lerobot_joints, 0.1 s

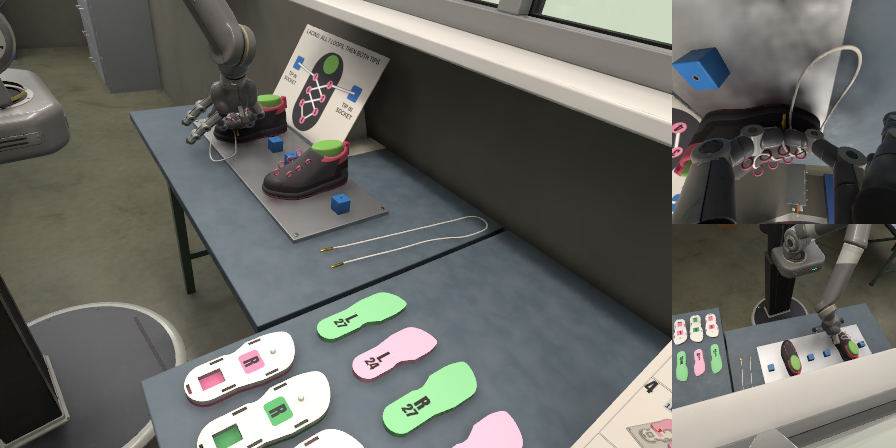R joints -24 40 -38 121 66 58 107, 568 51 63, 23 43 -87, -94 32 -9, 0, tips 0 -13 158, 30 124 157, 0 9 159, -30 124 157. Torso joints 754. Base. Camera 50 -923 532, 56 59 -58, 76 -64 9
{"j1.pos": -23.8, "j2.pos": 39.9, "j3.pos": -37.6, "j4.pos": 121.2, "j5.pos": 66.1, "j6.pos": 58.5, "j7.pos": 107.0, "grip.pos": 0, "thumb_x.pos": 0.0, "thumb_y.pos": -12.8, "thumb_z.pos": 158.0, "index_x.pos": 30.3, "index_y.pos": 124.4, "index_z.pos": 156.8, "middle_x.pos": 0.0, "middle_y.pos": 9.2, "middle_z.pos": 159.4, "ring_x.pos": -30.3, "ring_y.pos": 124.3, "ring_z.pos": 156.9, "t1.pos": 754.2, "forward.pos": 0.0, "left.pos": 0.0, "turn_left.pos": 0.0}

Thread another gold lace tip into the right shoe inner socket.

{"j1.pos": -24.3, "j2.pos": 39.8, "j3.pos": -38.2, "j4.pos": 121.1, "j5.pos": 64.7, "j6.pos": 58.2, "j7.pos": 108.0, "grip.pos": 0, "thumb_x.pos": 0.0, "thumb_y.pos": -6.8, "thumb_z.pos": 154.5, "index_x.pos": 30.3, "index_y.pos": 118.1, "index_z.pos": 162.3, "middle_x.pos": 0.0, "middle_y.pos": -0.3, "middle_z.pos": 154.4, "ring_x.pos": -30.3, "ring_y.pos": 118.3, "ring_z.pos": 162.4, "t1.pos": 754.1, "forward.pos": 0.0, "left.pos": 0.0, "turn_left.pos": 0.0}
